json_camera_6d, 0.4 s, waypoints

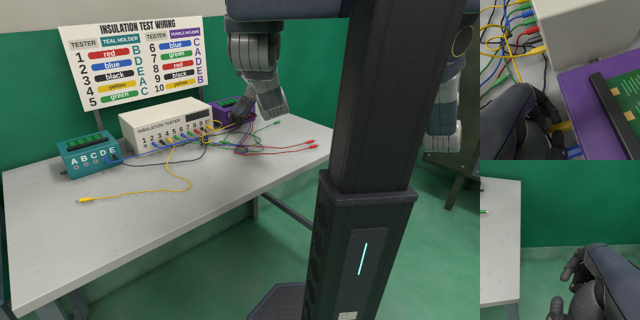R 566 -222 1109, -37 83 41, -14 -49 86, 12, tips 17 28 106, 17 66 108, 6 43 74, -10 40 66, -21 39 59. L -8 -180 1311, -3 53 85, 72 -58 38, 0, tips 14 -38 105, 18 -59 108, 6 -44 64, -10 -41 57, -21 -41 52. Base. Camera 532, -3 -87 -50
{"right": {"position": [0.566, -0.222, 1.109], "rotation": [-0.917, -0.262, -0.301, -0.142, -0.490, 0.860], "gripper": 0.012, "thumb": [0.017, 0.028, 0.106], "index": [0.017, 0.066, 0.108], "middle": [0.006, 0.043, 0.074], "ring": [-0.010, 0.040, 0.066], "little": [-0.021, 0.039, 0.059]}, "left": {"position": [-0.008, -0.180, 1.311], "rotation": [-0.690, -0.626, 0.363, 0.723, -0.575, 0.382], "gripper": 0.000, "thumb": [0.014, -0.038, 0.105], "index": [0.018, -0.059, 0.108], "middle": [0.006, -0.044, 0.064], "ring": [-0.010, -0.041, 0.057], "little": [-0.021, -0.041, 0.052]}, "base": [0.000, 0.000, 0.000]}

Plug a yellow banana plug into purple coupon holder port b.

{"right": {"position": [0.565, -0.223, 1.111], "rotation": [-0.917, -0.262, -0.300, -0.143, -0.488, 0.861], "gripper": 0.012, "thumb": [0.017, 0.028, 0.106], "index": [0.017, 0.066, 0.108], "middle": [0.006, 0.044, 0.073], "ring": [-0.010, 0.040, 0.066], "little": [-0.021, 0.039, 0.059]}, "left": {"position": [-0.011, -0.182, 1.312], "rotation": [-0.679, -0.634, 0.370, 0.733, -0.572, 0.367], "gripper": 0.000, "thumb": [0.021, -0.058, 0.092], "index": [0.023, -0.038, 0.093], "middle": [0.006, -0.045, 0.063], "ring": [-0.010, -0.044, 0.056], "little": [-0.021, -0.042, 0.051]}, "base": [0.000, 0.000, 0.000]}
